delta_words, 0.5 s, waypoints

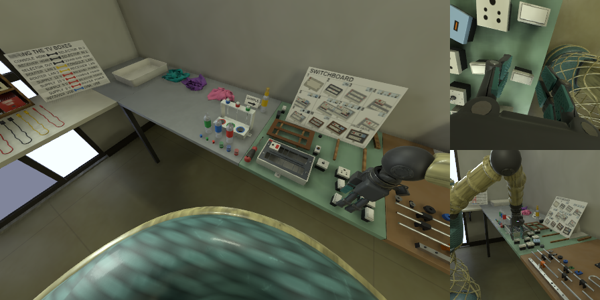R 452 540 211, 0 100 0, -62 0 -79, 56. Base. Camera 602, 0 77 63, 100 0 0

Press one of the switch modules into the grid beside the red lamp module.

R down 8 away 2 B500500500
